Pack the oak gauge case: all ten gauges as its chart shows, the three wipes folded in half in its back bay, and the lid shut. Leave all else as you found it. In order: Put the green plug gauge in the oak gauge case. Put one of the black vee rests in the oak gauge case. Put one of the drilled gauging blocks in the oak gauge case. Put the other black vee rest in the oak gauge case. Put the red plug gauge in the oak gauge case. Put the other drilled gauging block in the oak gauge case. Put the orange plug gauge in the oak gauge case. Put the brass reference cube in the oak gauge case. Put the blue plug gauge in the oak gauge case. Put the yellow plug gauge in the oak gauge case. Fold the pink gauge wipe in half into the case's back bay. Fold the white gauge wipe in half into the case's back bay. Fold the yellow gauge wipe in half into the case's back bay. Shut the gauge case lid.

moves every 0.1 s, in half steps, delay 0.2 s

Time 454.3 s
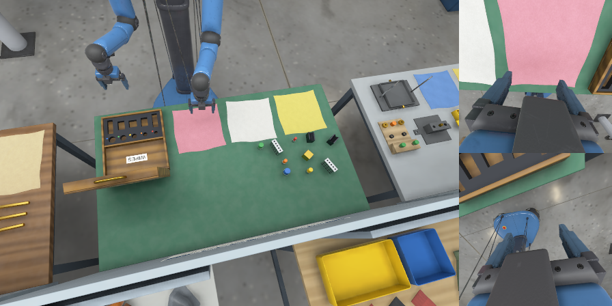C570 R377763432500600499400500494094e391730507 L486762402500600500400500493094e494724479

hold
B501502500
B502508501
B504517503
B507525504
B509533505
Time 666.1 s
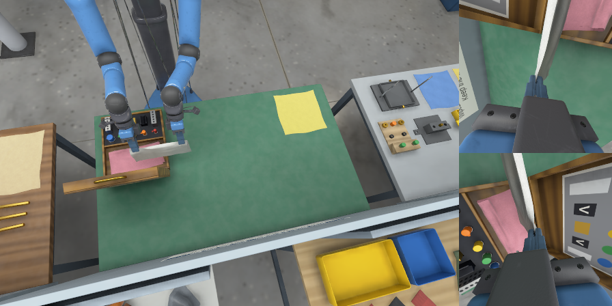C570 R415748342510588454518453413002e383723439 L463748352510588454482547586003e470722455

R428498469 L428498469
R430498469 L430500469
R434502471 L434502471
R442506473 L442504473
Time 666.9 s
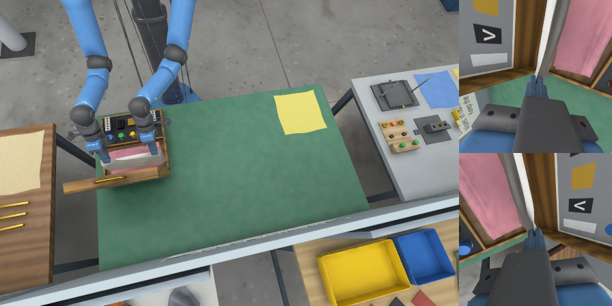C570 R387750329510588454518453414002e374721432 L436750340510588454482547587003e457712441

R490514488 L490514488
R494506492 L494508492
R496502498 L496502496
hold
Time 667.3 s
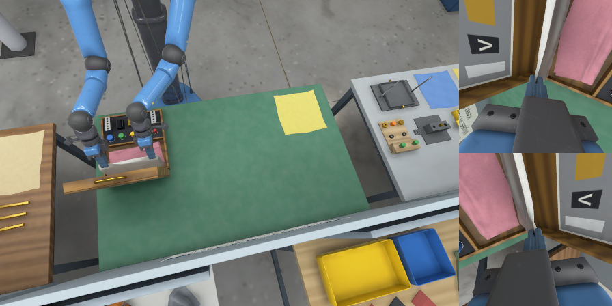C570 R385754326510588454518453414002e373720431 L433754337509588454482547587003e455709438

hold
hold
hold
hold
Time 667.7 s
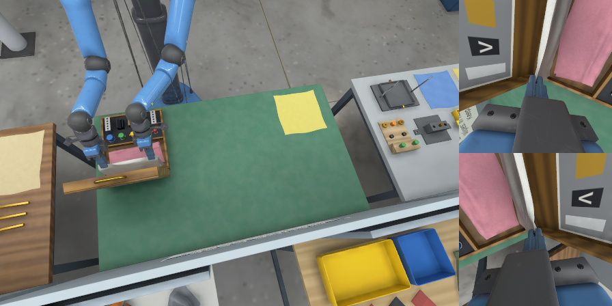C570 R384754326510588454518453414002e373720430 L433754336509588454482547586003e455709438

R500500500
hold
hold
hold
hold
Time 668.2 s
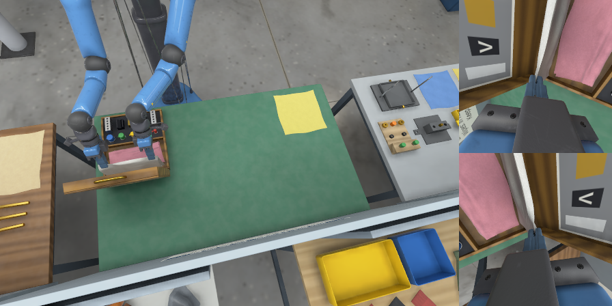C570 R384754326510588454518453414002e373720430 L433754336509588454482547586003e455709438

hold
R500504500 L500504502
R500508502500498500500 L500508502500498500500
R498514504 L500516502
R496520506 L498520504
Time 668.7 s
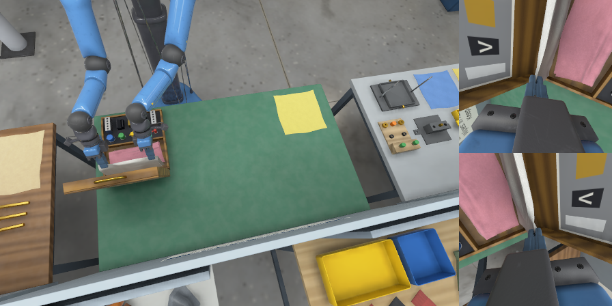C570 R384754326510588454518453414002e373720430 L433754336509588454482547586003e455709438

R496522510 L496522512
R496522516 L496520516
R496520518 L496518518
R496518520 L496520520
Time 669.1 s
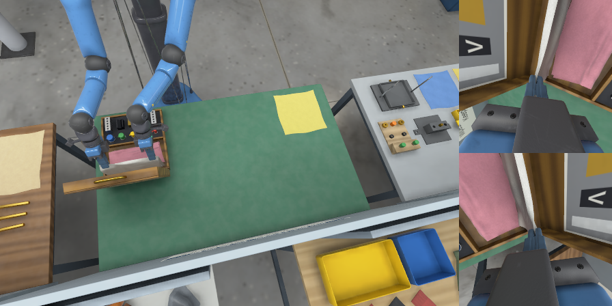C570 R384758327510588454519453414002e372721432 L433758338510589454481547586003e455710439

R496518522 L496518520
R496520522 L496518520
R496518520 L496518522
R496518520 L496518522
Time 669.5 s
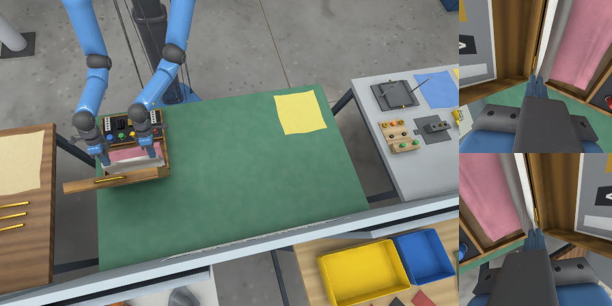C570 R383762331510588454519453414002e372723437 L432762341510588454481547586003e455712443

R496518520 L496520522
R496518522 L496518520
R496518520 L496518520
R494518520 L496518520
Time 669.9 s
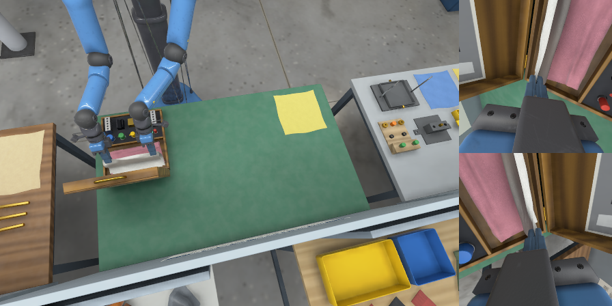C570 R382767336510588454519453414002e371725442 L431767346510588454481547586003e456715447

R494518520 L496518520
R496520520 L496520520
R496520520 L496520520
R496518520 L496518520
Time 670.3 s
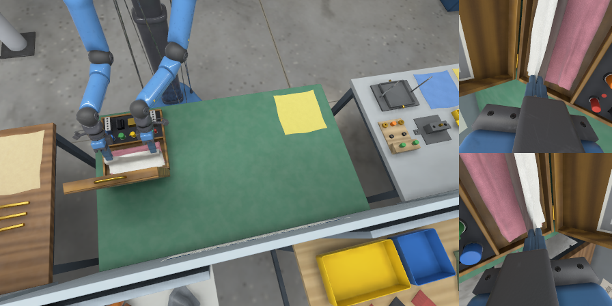C570 R381771340510588454519453414002e371726447 L430771351510588454481547586003e457717450

R496520520 L496518520
R496520520 L496520520
R496520520 L496522520
R496520518 L496522518
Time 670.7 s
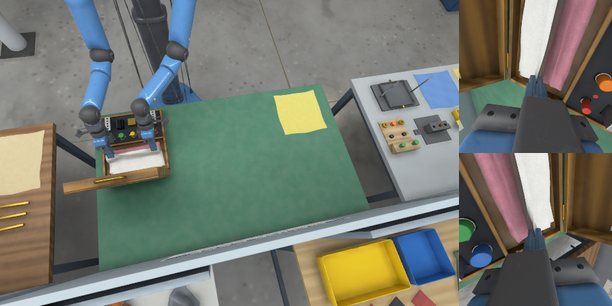C570 R380776345510588454519453414002e371727451 L429775355510588454481547586003e457719454

R496520516 L496520516
R496520516 L496518516
R498514512 L498514514
R500508508 L500508508
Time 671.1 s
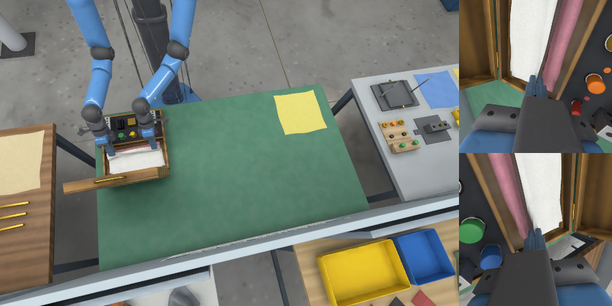C570 R379780349510588454519453414002e370728455 L428780359510588454481547586003e458721457

R500504504 L500504502
hold
hold
L500498500
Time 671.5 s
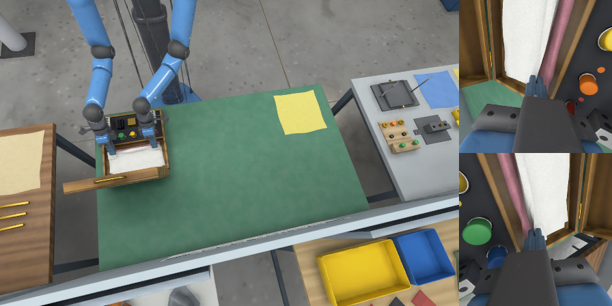C570 R379783350510588454519453414002e370729457 L427783361510588454481547586003e458721458

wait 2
R500500502 L500500502
R500500504 L500500504500500498500
R498500508 L500500508
R498500510 L500500510
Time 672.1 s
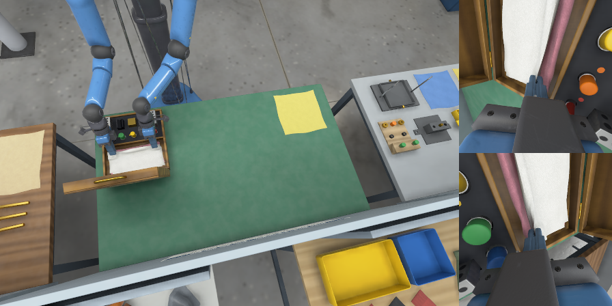C570 R379783350510588454519453414002e370729457 L427783361510588454481547586003e458721458

R498500508 L500500508
R498500506500500498513 L500502506500500500513
hold
R500500500
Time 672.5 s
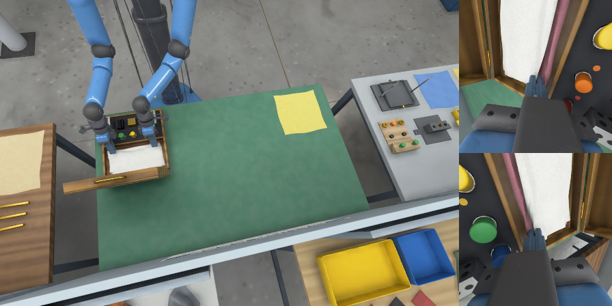C570 R378783352510588454519453414002e370729459 L427783362510588454481547586003e458722460

hold
hold
hold
hold
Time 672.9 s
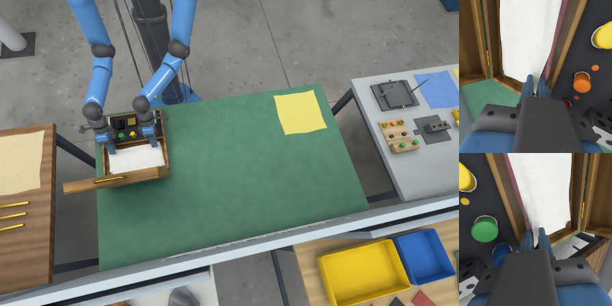C570 R378783352511588454519453414015e370729459 L427783363510588454481547586016e458722460

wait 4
L500498500
R500496502 L500496502
R500492504 L498492504
R498488508 L498488508
R496482512 L498482512
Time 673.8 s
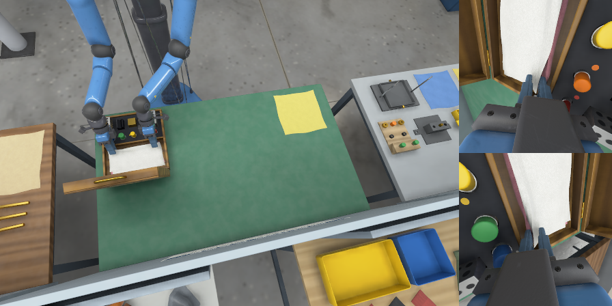C570 R378783352511588454519453414015e370729459 L427783363510588454481547586016e458722460

R496480514 L496480514
R498480514498502502500 L496480512
R498480512 L496480512
R498480512500500500500 L496480512500502500500
